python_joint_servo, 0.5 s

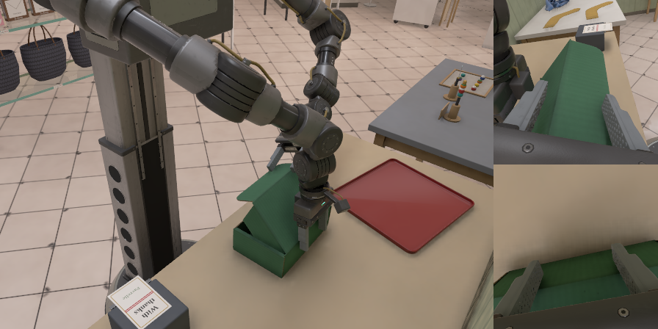R joints 69 -10 -121 51 -53 -8 -23, 542 -2 67, 14 0 -99, 0 -100 0, 81. L joints 41 43 -93 101 -3 14 -165, 399 56 180, 13 -94 -31, -92 0 -39, 64. Torso joints 944. Base. Camera 834 -697 792, -48 66 -58, 79 61 4
right.servo_j([1.199, -0.168, -2.111, 0.895, -0.923, -0.144, -0.410])
right.gripper.move(0.081)
left.servo_j([0.715, 0.753, -1.627, 1.758, -0.057, 0.236, -2.878])
left.gripper.move(0.064)
torso.move(0.944)
base.move(0.000, 0.000, 0.000)

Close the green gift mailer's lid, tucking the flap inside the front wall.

right.servo_j([1.198, -0.169, -2.112, 0.892, -0.923, -0.141, -0.412])
left.servo_j([0.688, 0.674, -1.632, 1.565, -0.043, 0.345, -2.904])
